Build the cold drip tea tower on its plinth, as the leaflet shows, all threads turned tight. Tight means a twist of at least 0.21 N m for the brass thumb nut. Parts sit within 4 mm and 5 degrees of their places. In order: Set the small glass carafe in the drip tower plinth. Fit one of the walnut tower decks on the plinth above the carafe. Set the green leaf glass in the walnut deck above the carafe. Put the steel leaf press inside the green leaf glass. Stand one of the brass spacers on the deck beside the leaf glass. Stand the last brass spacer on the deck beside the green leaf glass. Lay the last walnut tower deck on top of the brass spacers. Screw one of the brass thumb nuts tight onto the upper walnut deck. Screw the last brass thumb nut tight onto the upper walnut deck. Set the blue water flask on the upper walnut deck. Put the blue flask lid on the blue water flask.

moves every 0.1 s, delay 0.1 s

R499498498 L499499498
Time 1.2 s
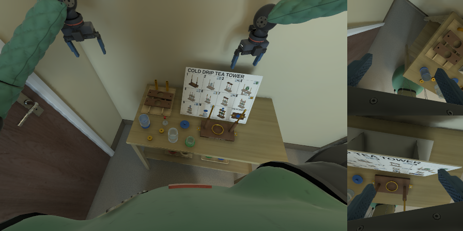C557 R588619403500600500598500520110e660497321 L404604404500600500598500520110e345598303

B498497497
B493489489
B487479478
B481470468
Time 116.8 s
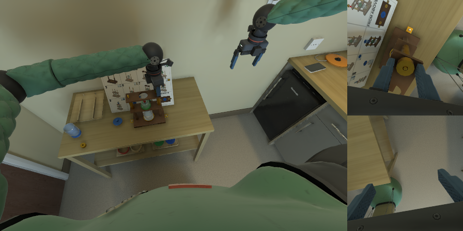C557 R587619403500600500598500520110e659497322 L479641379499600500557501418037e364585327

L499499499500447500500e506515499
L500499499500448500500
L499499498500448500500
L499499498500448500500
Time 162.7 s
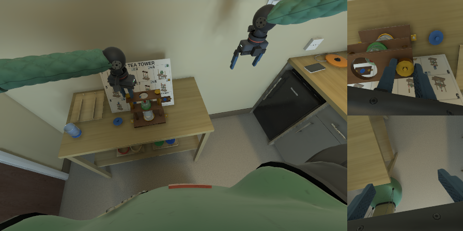C557 R587619403500600500598500520110e660497322 L443642372499600499406500535029e337566307

L499499499500539500500e503495505
L499499499500523500500
hold
hold
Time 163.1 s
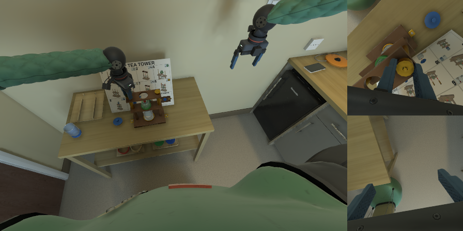C557 R587619403500600500598500520110e660497322 L443642372499600499426500567029e337564307

hold
L499499499501500499510
L499499499501496499508
L499499499500481500500
L500499499500464500500
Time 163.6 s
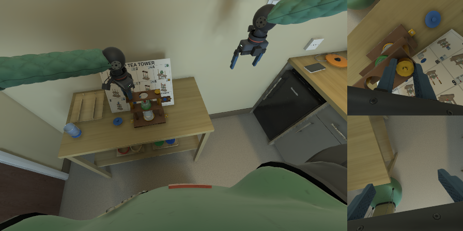C557 R587619403500600500598500520110e660497322 L443642372500600500422500562038e336564307

L500499498500454500500e504507503
L499499498500450500500
L499498499500448500500
L500499498500447500500
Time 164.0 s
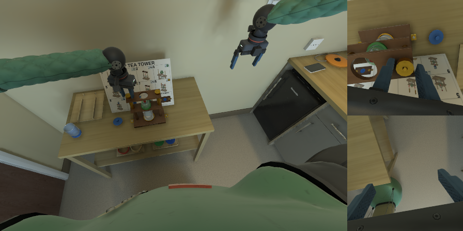C557 R587619403500600500598500520110e660497322 L443642372500600500400500497037e336568306

L500499498500448500500e503508502
L499499499500448500500
L499499499500447500500
L499499499500448500500
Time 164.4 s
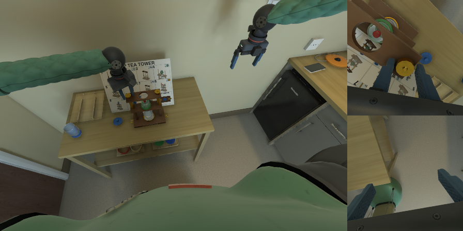C557 R587619403500600500598500520110e660497322 L443642372500600499433500426037e336571305

L499499499500448500500e503510501
L500499499500448500500
L500499498500448500500
L499499498500448500500
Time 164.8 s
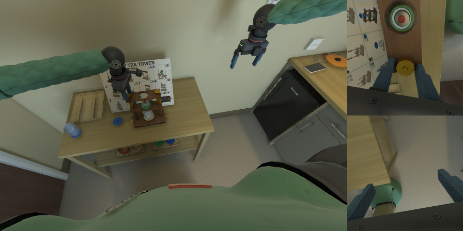C557 R587619403500600500598500520110e660497322 L443642372500600500507500400037e336576304

L499498499500448500500e504510501
L499499499500448500500
L499499499500448500500
L500500499500448500500e504511501
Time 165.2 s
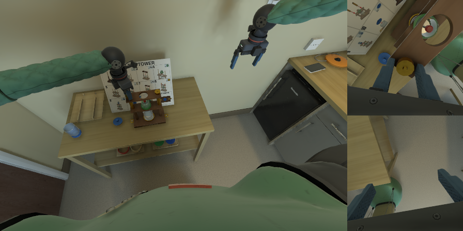C557 R587619403500600500598500520110e660497322 L443642372500600500577500436037e337581302

L500498499501449500500
L499499498500449500500
L499499498500447500500
L499499499500448500500e505512501
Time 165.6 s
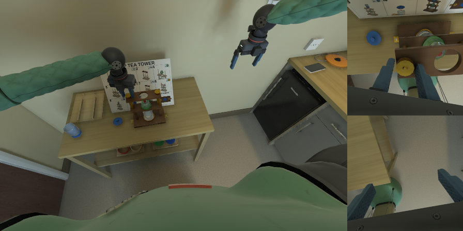C557 R587619403500600500598500520110e660497322 L443642372500600500600500509037e338586301

L499499499500448500500
L499498499500448500500
L499499499500448500500e506514500
L499499499501449500500
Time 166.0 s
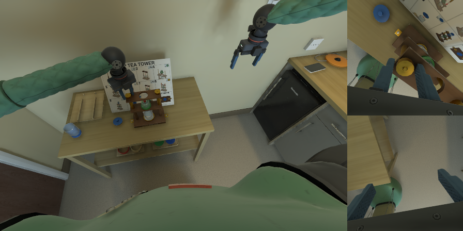C557 R587619403500600500598500520110e660497322 L443642372500600500563500578037e339591300

L499499498501453500500
L499499498500460500500e505510501
L500499499500475500500
L500498500500487500463
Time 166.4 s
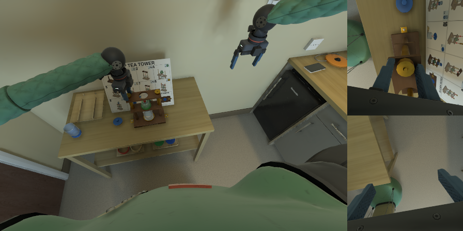C557 R587619403500600500598500520110e660497322 L443642372499600500503500600037e340595299

L499499499500495500500
L499499498500501500500
L499499498500515500500
L499499499500530500500
